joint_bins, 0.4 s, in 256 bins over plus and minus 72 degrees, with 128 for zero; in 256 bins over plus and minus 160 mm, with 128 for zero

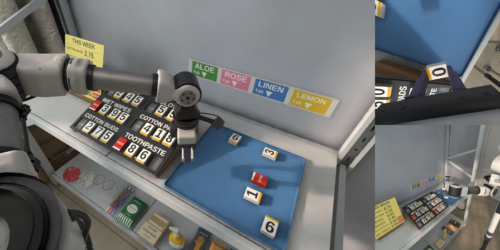R joints -69 101 96 123 85 76 6, 654 55 87, 5 -1 -100, -86 -51 -3, 45. Torso joints 575. Base. Camera 277 -149 567, 66 36 -66, 50 -87 2

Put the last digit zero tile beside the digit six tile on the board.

115 129 126 137 131 123 64 90 128 128 128 128
